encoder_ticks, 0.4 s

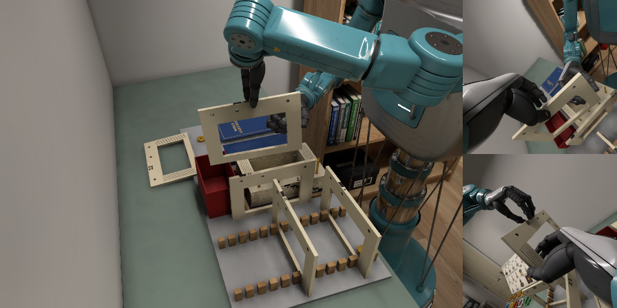R joints 19 14 -44 111 3 -20 109, 458 77 265, 17 98 4, 99 -17 0, 29, tips 17 25 124, 23 70 125, 6 68 125. L joints 99 14 -77 47 117 -88 -64, 550 64 350, 0 0 -100, 18 98 0, 17, tips 15 -31 124, 24 -63 125, 7 -63 125. Torso joints 399. Base. Camera 756 698 748, -18 -75 -64, -96 28 -5
2261,2209,1552,3312,2082,1819,3289,29,17,25,124,23,70,125,6,68,125,3172,2208,1177,2583,3382,1042,1325,17,15,-31,124,24,-63,125,7,-63,125,399,0,0,2048

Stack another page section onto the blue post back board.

2261,2209,1552,3312,2081,1820,3289,14,15,42,119,23,61,123,6,60,122,3177,2205,1179,2577,3382,1036,1325,19,16,-30,124,24,-64,125,7,-64,125,399,0,0,2048
